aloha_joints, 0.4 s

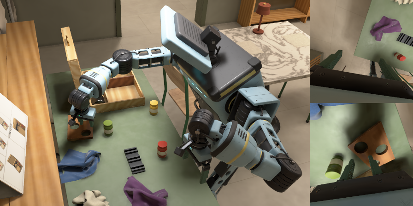R joints 118 17 -99 53 88 -98 -16, 626 -220 74, -15 -26 -95, 79 -61 4, 42. L joints 128 72 -70 115 106 -115 47, 400 381 284, 0 0 -100, 0 -100 0, 110. Torso joints 390. Base. Camera 888 1020 1192, -35 -70 -62, -90 43 3
[2.234, 1.265, -1.215, 2.004, 1.857, -2.009, 0.813, 1.00, 2.051, 0.297, -1.735, 0.933, 1.537, -1.713, -0.276, 0.38, 0.390, 0.000, 0.000, 0.000]

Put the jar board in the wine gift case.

[2.236, 1.264, -1.214, 2.003, 1.858, -2.011, 0.815, 1.00, 2.058, 0.422, -1.695, 1.053, 1.612, -1.632, -0.052, 0.51, 0.389, 0.000, 0.000, 0.000]
